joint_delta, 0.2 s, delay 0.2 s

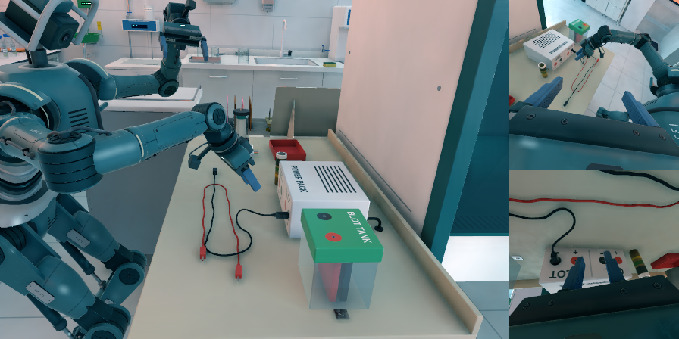R joints 94 51 -89 100 -101 64 28, 574 -197 945, 49 22 -84, -40 92 1, 36. L joints 79 45 -24 110 -67 88 3, 390 128 1208, 21 -83 -52, -95 -30 10, 110. Torso joints 310. Base. Camera 513 -1049 1344, 7 92 -39, 100 -6 4

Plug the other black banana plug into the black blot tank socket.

R485485525536569483367500 B500500500
